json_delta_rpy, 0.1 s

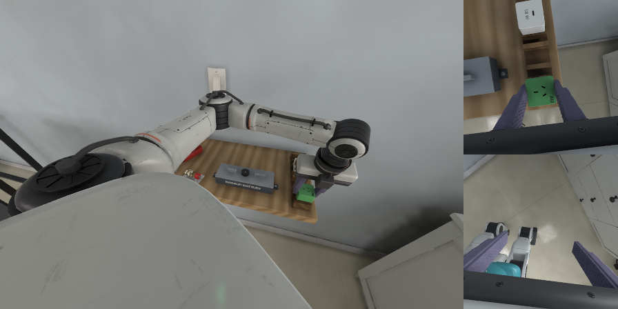R 295 -228 229, 0 0 -100, 0 -100 0, 128. L 498 184 63, 20 17 -97, 64 -77 0, 50. Base. Head 55 40. Camera 119 70 481, 44 63 -64, 82 -58 0

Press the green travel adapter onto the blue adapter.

{"left": {"position": {"x": -3.0, "y": 3.9, "z": 16.7}, "rotation": {"roll": 0.0, "pitch": 0.0, "yaw": 0.2}, "grip": 0.30}}
